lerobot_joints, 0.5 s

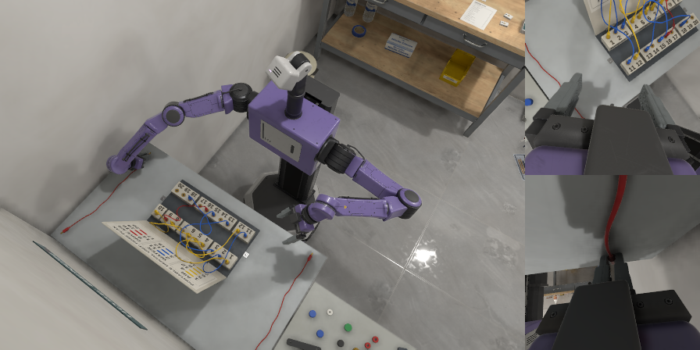R joints 90 44 41 39 -21 -126 22, 440 -560 870, -67 -10 -74, 16 -99 0, 11. L joints 147 93 55 139 -57 -79 29, 418 223 1127, 47 -43 -77, -68 -73 -1, 94. Torso joints 773. Base. Camera 829 405 2477, -36 -25 -90, -59 81 1
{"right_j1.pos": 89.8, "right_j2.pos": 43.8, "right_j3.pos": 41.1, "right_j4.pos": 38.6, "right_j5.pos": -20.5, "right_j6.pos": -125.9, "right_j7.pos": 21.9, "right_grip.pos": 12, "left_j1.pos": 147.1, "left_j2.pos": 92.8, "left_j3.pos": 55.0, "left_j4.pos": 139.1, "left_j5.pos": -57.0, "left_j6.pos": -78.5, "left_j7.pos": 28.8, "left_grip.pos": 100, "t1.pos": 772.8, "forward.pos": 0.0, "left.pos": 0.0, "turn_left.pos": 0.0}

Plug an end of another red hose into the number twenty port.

{"right_j1.pos": 126.4, "right_j2.pos": 73.8, "right_j3.pos": 46.4, "right_j4.pos": 76.5, "right_j5.pos": -26.2, "right_j6.pos": -131.6, "right_j7.pos": 27.9, "right_grip.pos": 0, "left_j1.pos": 147.1, "left_j2.pos": 92.7, "left_j3.pos": 55.0, "left_j4.pos": 139.1, "left_j5.pos": -57.0, "left_j6.pos": -78.5, "left_j7.pos": 28.8, "left_grip.pos": 100, "t1.pos": 773.0, "forward.pos": 0.0, "left.pos": 0.0, "turn_left.pos": 0.0}
